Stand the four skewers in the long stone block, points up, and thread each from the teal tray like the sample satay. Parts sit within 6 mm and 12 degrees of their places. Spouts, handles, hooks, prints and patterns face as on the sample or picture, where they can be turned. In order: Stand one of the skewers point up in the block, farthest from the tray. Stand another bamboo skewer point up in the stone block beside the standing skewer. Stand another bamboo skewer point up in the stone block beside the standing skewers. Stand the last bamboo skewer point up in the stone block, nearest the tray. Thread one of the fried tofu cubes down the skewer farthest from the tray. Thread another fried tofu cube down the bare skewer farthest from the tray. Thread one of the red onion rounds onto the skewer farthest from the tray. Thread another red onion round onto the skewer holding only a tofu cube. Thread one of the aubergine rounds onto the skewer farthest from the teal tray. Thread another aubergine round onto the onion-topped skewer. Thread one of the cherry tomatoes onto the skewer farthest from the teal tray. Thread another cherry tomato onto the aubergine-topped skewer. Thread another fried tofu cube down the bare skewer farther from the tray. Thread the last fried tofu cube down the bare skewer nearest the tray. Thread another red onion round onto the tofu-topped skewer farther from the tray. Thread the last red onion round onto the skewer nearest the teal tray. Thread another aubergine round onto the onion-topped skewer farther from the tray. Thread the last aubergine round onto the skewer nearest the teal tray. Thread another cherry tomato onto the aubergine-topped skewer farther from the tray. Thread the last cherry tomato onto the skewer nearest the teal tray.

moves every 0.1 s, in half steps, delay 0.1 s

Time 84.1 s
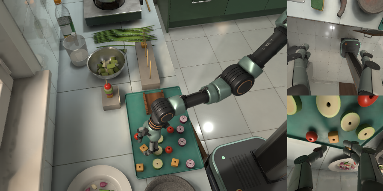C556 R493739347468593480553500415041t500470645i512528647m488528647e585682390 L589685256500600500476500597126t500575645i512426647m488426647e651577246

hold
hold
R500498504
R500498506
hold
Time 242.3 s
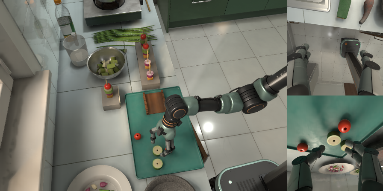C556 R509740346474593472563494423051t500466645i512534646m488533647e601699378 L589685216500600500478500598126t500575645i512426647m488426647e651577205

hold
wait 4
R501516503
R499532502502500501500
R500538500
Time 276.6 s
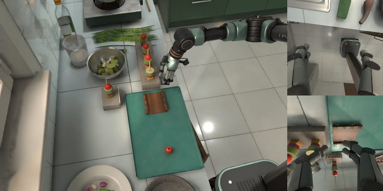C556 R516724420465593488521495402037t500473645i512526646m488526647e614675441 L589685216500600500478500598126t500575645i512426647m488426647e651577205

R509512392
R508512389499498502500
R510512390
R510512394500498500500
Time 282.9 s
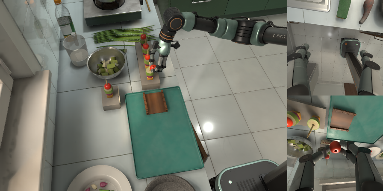C556 R505700427468593480541494409020t500480645i512519647m488517646e601667440 L589685216500600500478500598126t500575645i512426647m488426647e651577205

R487498581
R492500557502498501500
R498500527502498501500
hold
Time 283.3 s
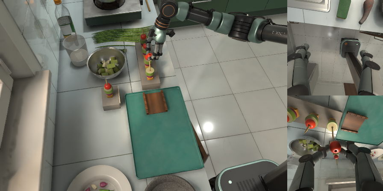C556 R502700443469593479544495410020t500480645i512519647m488517646e597663440 L589685216500600500478500598126t500575645i512426647m488426647e651577205

hold
hold
hold
hold
R503496499
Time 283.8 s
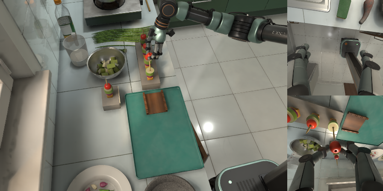C556 R502700442469593479544495410020t500480645i512519647m488517646e597663440 L589685216500600500478500598126t500575645i512426647m488426647e651577205

hold
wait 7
R500508500502500494500
R498520499506500491500
R499526497
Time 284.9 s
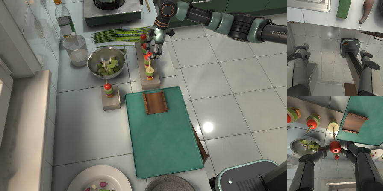C556 R501701443471594480544495410020t500480645i512519647m488517646e594664437 L589685216500600500478500598126t500575645i512426647m488426647e651577205

R503526499
R506526500
R506526500
R506528500
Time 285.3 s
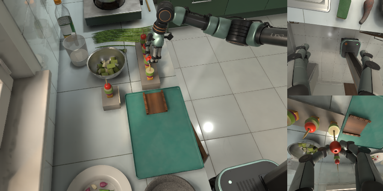C556 R502707443472594482544496410020t500481645i512519647m488517646e595666437 L589685216500600500478500598126t500575645i512426647m488426647e651577205

R504528501
R502532501
R503534499
R503538499
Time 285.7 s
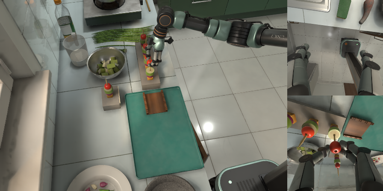C556 R502714443472594482544495410020t500481645i512519647m488517646e595668436 L589685216500600500478500598126t500575645i512426647m488426647e651577205

R503540499
R502536501
R504528501
R503514499
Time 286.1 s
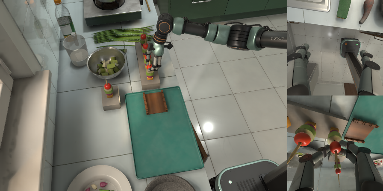C556 R502721443472594482544495410020t500481645i512518647m488517646e595670434 L589685216500600500478500598126t500575645i512426647m488426647e651577205

R503504499
hold
hold
hold
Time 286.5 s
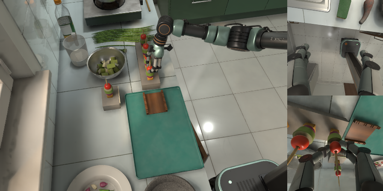C556 R502723443472594482544496410020t500480645i512518647m488517646e595670434 L589685216500600500478500598126t500575645i512426647m488426647e651577205

R502498501t500503499i500497499m500498500
R502496501t500501500i500499500m500499500
Rt500498500i500502500m500502500
Rt500497500i500503500m500503500
Rt500496500i500504500m500504500
R504494501t500492500i500509500m500509500
R511476504501500498500t500485500i500516500m500516500
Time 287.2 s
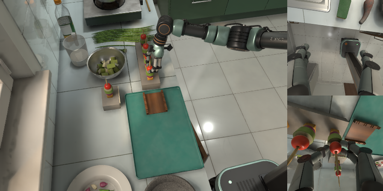C556 R502723443472594482544495410027t500477645i512522647m488520647e595670434 L589685216500600500478500598126t500575645i512426647m488426647e651577205

R524456514501500496500t500478500i500522500m500523500
R543442526505500493500i500518500m500519500
R560436537509500488500
R569432543510500487500
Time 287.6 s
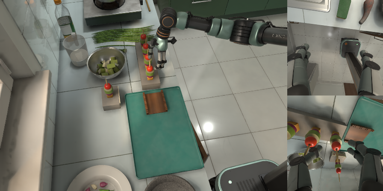C556 R508714447476596485543496410069t500456646i512543647m488542647e599667439 L589685216500600500478500598126t500575645i512426647m488426647e651577205

R567434542508500486500
R556446533507500488500
R539464522504500491500
R522480511
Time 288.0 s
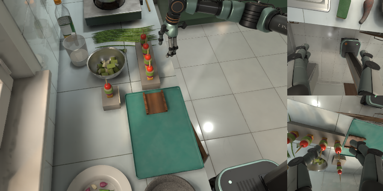C556 R521702455485598491543498410074t500454646i512545647m488545647e608655450 L589685216500600500478500598126t500575645i512426647m488426647e651577205

hold
hold
hold
hold
hold
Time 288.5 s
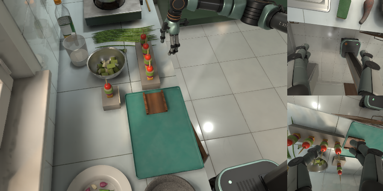C556 R523700456486599491543497410074t500454646i512545647m488545647e609652452 L589685216500600500478500598126t500575645i512426647m488426647e651577205

hold
R504498500
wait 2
R504496500
hold
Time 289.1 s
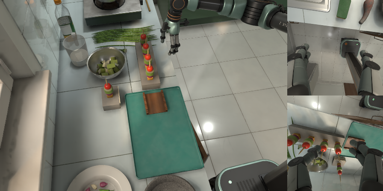C556 R523700456486599491543497410074t500454646i512545647m488545647e609652452 L589685216500600500478500598126t500575645i512426647m488426647e651577205

hold
hold
hold
hold
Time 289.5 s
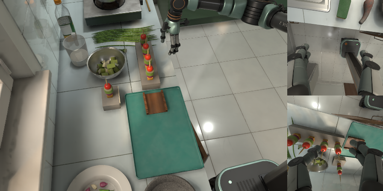C556 R523700457486599491543497410074t500454646i512545647m488545647e609651452 L589685216500600500478500598126t500575645i512426647m488426647e651577205

R503498499
hold
hold
hold
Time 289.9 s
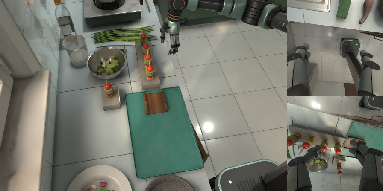C556 R523700457486599491543497410074t500454646i512545647m488545647e609652452 L589685216500600500478500598126t500575645i512426647m488426647e651577205

done
